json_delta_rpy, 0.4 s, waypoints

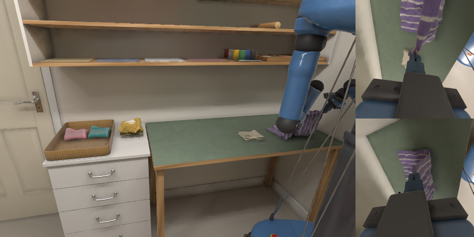R 414 -176 212, 52 11 -85, -83 -19 -53, 3. L 361 62 211, 51 13 -85, -83 -18 -53, 2. Base. Camera -848 753 620, 93 2 -36, 3 -100 2

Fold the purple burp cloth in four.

{"right": {"position": {"x": -4.1, "y": -0.8, "z": -8.3}, "rotation": {"roll": 0.1, "pitch": 0.8, "yaw": 0.0}, "grip": 0.00}, "left": {"position": {"x": -3.7, "y": -0.3, "z": -8.5}, "rotation": {"roll": -0.1, "pitch": 1.1, "yaw": -0.2}, "grip": 0.00}, "base": {"forward": 0.0, "left": 0.1, "turn_left": 0.0}}
